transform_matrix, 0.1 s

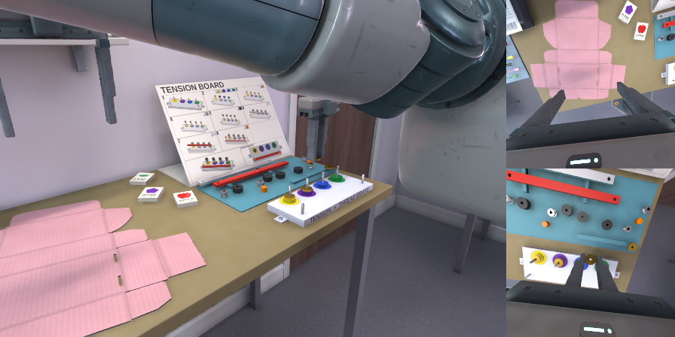R 499 -134 88, 1 0 -100, 12 -99 0, 26. L 471 474 271, 0 0 -100, 0 -100 0, 128. Base. Camera -106 539 380, 75 -56 -35, -60 -80 0
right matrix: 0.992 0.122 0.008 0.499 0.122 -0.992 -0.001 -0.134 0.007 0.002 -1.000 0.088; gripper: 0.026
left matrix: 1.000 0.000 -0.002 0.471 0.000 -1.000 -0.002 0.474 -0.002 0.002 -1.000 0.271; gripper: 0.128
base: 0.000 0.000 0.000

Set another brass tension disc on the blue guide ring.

right matrix: 0.992 0.123 -0.002 0.456 0.123 -0.992 -0.002 -0.117 -0.002 0.002 -1.000 0.082; gripper: 0.000
left matrix: 1.000 0.000 -0.001 0.471 0.000 -1.000 -0.001 0.474 -0.001 0.001 -1.000 0.271
